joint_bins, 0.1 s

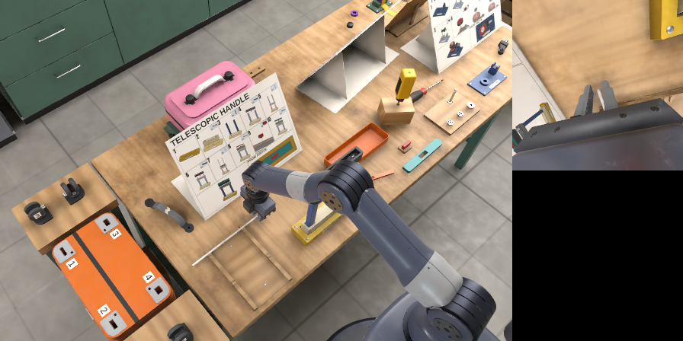R joints -9 71 55 0 54 98, 644 91 844, 0 0 -100, -100 -1 0, 20. Torso joints 587. Base. Camera 94 544 2189, 42 -35 -84, -64 -77 0

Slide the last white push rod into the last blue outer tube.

128 128 128 128 128 128 46 128 128 128 128
